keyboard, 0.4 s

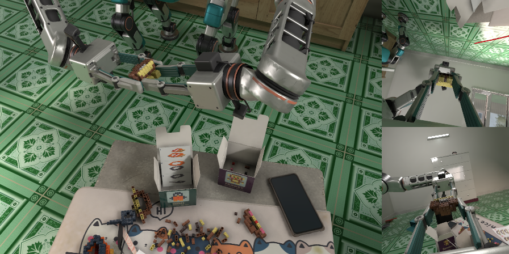R -101 442 510, 85 -14 -52, -52 0 -85, 62. L -73 434 493, -79 37 49, -53 0 -85, 40. Camera 748, -1 77 64, 100 1 0

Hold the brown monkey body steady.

R> x5 L> d10 r5 s6
